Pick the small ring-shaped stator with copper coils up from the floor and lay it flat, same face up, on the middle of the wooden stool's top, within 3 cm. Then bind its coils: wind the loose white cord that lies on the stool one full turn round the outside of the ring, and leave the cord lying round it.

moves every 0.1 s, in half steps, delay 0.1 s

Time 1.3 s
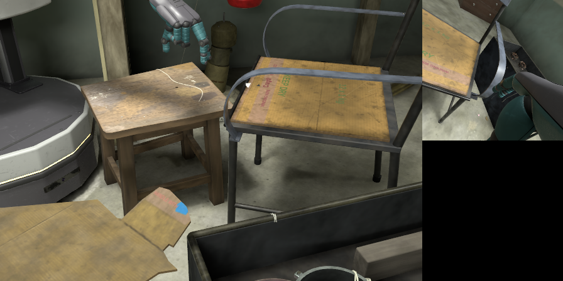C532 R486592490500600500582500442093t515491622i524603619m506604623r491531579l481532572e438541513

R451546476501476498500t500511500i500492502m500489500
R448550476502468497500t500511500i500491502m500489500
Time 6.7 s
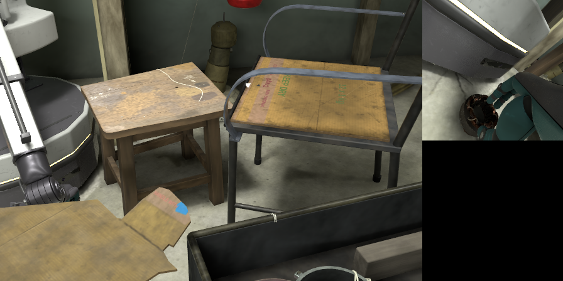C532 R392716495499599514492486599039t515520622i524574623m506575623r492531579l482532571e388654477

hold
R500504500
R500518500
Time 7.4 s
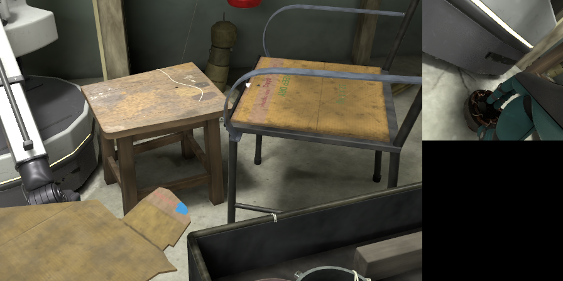C532 R392722495499599514492486599039t515520622i524574623m506575623r492531579l482532571e388660477

R500528500
R500516500
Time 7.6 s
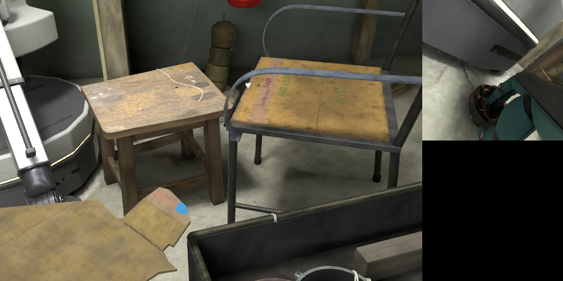C532 R392727495499599514492486599039t515520622i524574623m506575623r492531579l482532571e389664476

hold
R500500500
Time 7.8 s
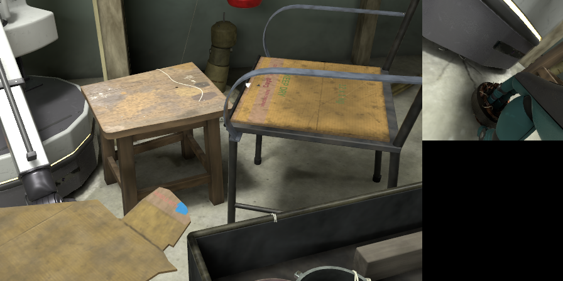C532 R392729495499599514492486599039t515520622i524574623m506575623r492531579l482532571e389666476

hold
Rt500502500i500498500m500499500
Rt500505500i500495500m500495500
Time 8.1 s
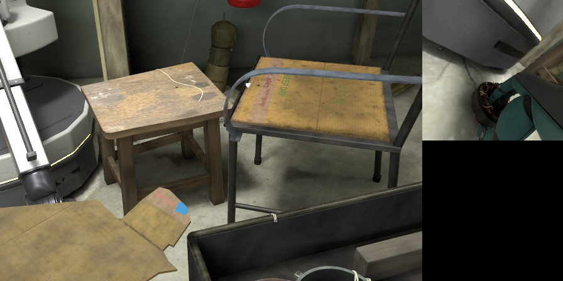C532 R392729495499599514492486599039t515521622i524574623m506574623r492531579l482532571e389666476

hold
Rt499504500i500495500m500495500
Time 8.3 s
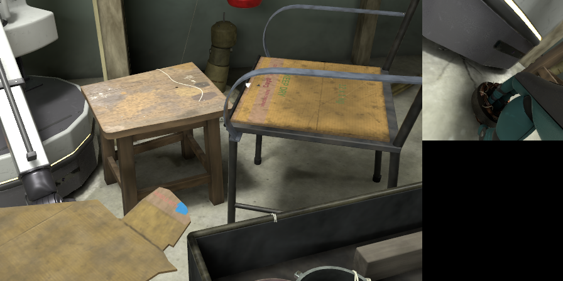C532 R392729495499599514492486599033t516523622i524571623m506572623r492531579l482532571e389666476

Rt499504500i500495500m500495500
Rt500504500i500495500m500495500
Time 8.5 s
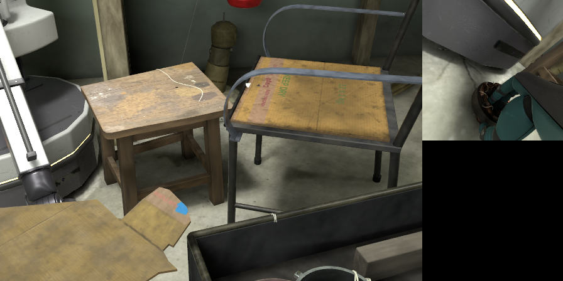C532 R392729495499599514492486599028t515525622i524568623m506569623r492531579l482532571e389666476

Rt500504500i500495500m500495500
Rt500504500i500499500m500495500
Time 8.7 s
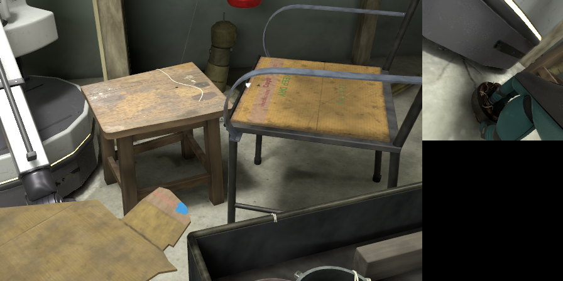C532 R392729495499599514492486599023t515528622i524566623m506566623r492531579l482532571e389666476

Rt500504500m500498500
Rt500501500i500497500
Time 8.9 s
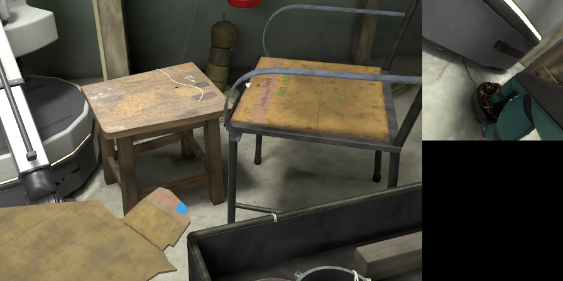C532 R392729496499599514492486599021t515530622i524567623m506564623r492531579l482532571e389666476

Rt501514495i499488498m500492497r500500497l501500498
Rt503528487i497481495m499485493r500499496l501499496
Rt505537480i497477493m499480490r500499496
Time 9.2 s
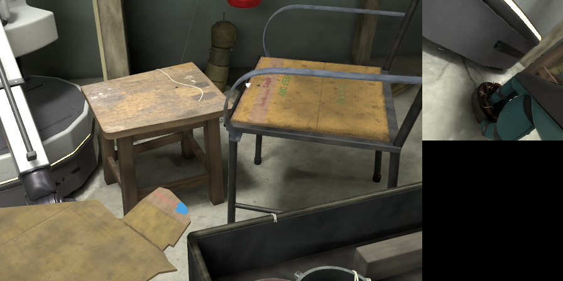C532 R392729496499599514492486599019t515530622i524565623m506564623r492531578l482532570e389666476

Rr500499496l502499496
R500500500502500501500t505536480m498481490r500499496l502500496
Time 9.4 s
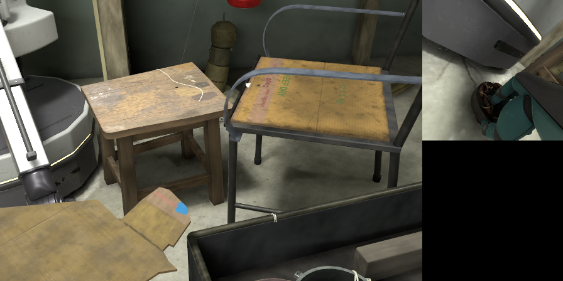C532 R392729495499599514492486599016t515531621i523562623m507562622r492531575l482532567e389666476

Rr500499496l501500496
Rm499480490r500499496l501499496
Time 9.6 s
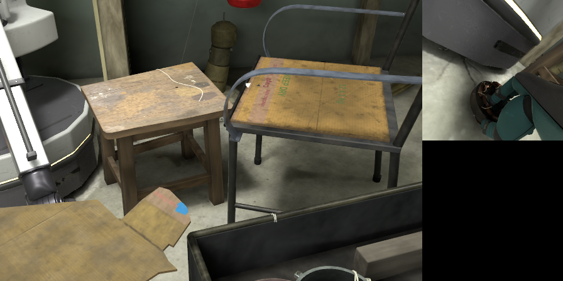C532 R392729495499599514492486599016t514532621i525562623m506563623r492530573l483531565e389666476

Rt506539479i497482494r500499496l500499496
R500494500t504533485i498487496m505487494r500499496l500500496
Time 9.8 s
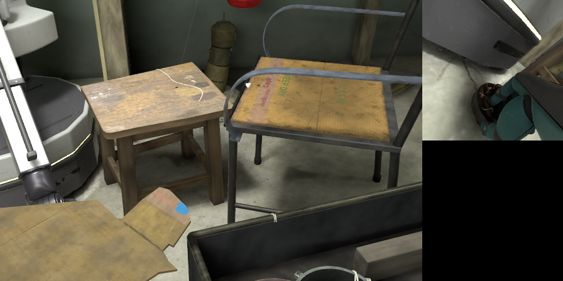C532 R392729495498599514492486599017t515529622i523560622m501561622r492529571l483531562e389666476

R500480500t503529488i498489497m503488495r500499496e498482499
R500464500t503531486i498487496m501487494r500499496l500500498e500464497
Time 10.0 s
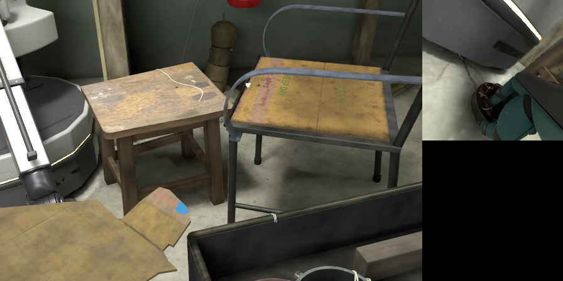C532 R392728495499599514492486599016t515530622i523561622m506562622r492529568l483531559e389664477

R500450500t504534483i498485495m499484492r500500496e498452499
R500438500t505536480i498482494m498481490l501500499e498440499
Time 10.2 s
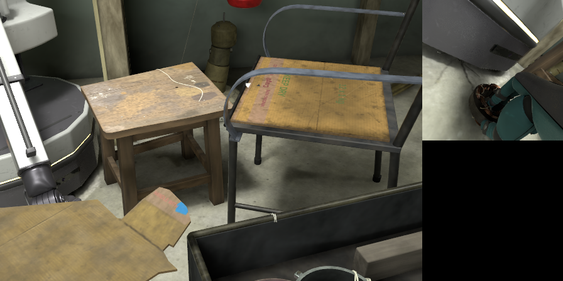C532 R392724495499599514492486599016t514531622i523561623m507562623r492528566l483531558e389659476

R501434498t506538480m498480490e498436499
R501444498r500501498e498446499
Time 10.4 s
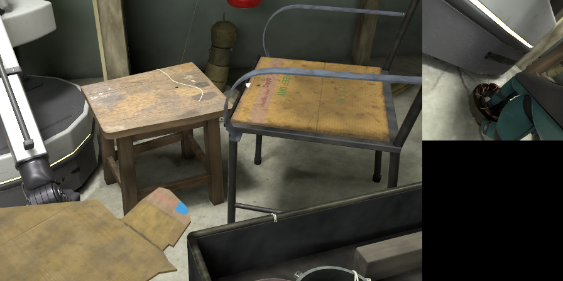C532 R392719496499599514492486599016t514531621i523560622m507562623r492528565l483530557e389656477

R500452500e498454499
R500452500e498452499
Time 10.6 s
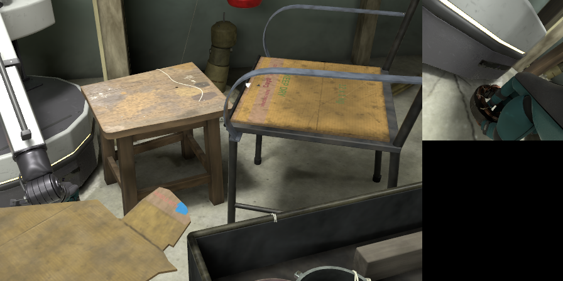C532 R392713495499599514492486599016t514530622i523561622m503561623r492528565l484531556e389650476

R500450500e498452499
R500452500e498452499
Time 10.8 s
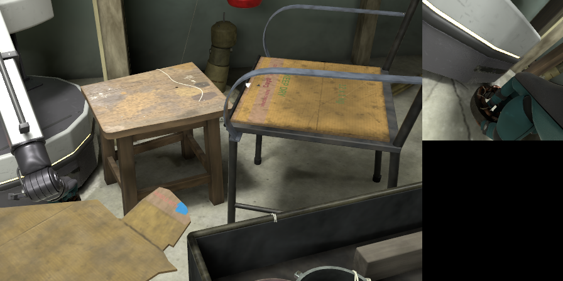C532 R392706495499599514492486599016t514530622i523561622m502561623r492529564l484531556e389642477

R500456500e500456497
R501464498e500464497
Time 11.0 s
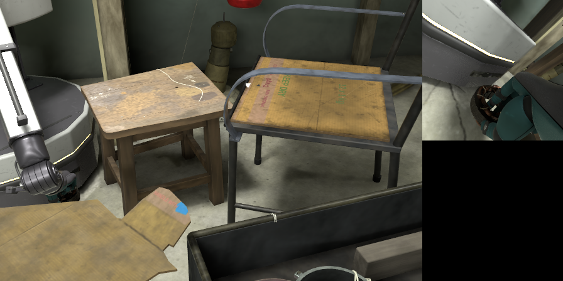C532 R392703496499599514492486599016t514530622i523561622m502561623r492529564l484531556e389640477

R501476498
R500490500
